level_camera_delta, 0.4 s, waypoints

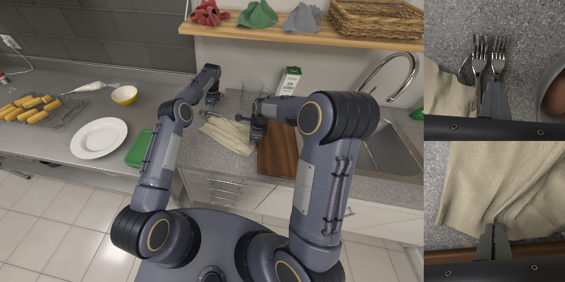R 195 613 443, 0 100 0, 19 0 98, 2. L -1 600 660, 0 100 0, 19 0 98, 0. Base. Head 11 54. Camera 635, 0 81 59, 100 0 0

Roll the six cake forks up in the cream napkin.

R500500500500500500498 L500511500500500500502 B500500500
